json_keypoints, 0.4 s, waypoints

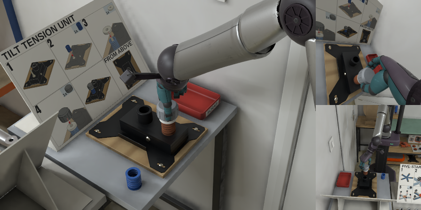R 605 -143 133, -1 0 -100, 74 -67 -1, 46, tips 16 16 124, 24 76 125, 6 77 125, -9 40 61, -21 40 55. Camera 52 450 819, 54 -55 -64, -74 -67 -6
{"arm": {"points": [605.8, -143.1, 252.8, 580.5, -121.0, 133.0, 629.2, -165.1, 132.5], "thumb": [16.4, 16.1, 124.3], "index": [23.7, 76.5, 125.0], "middle": [5.8, 77.0, 124.7], "ring": [-9.5, 40.0, 60.7], "little": [-20.6, 40.1, 55.2]}}

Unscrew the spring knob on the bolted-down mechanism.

{"arm": {"points": [603.9, -144.1, 252.8, 578.0, -144.4, 132.9, 628.7, -144.3, 132.6], "thumb": [16.2, 36.5, 120.3], "index": [22.6, 66.2, 123.1], "middle": [5.8, 67.8, 122.6], "ring": [-9.4, 41.0, 56.9], "little": [-20.6, 40.1, 52.6]}}
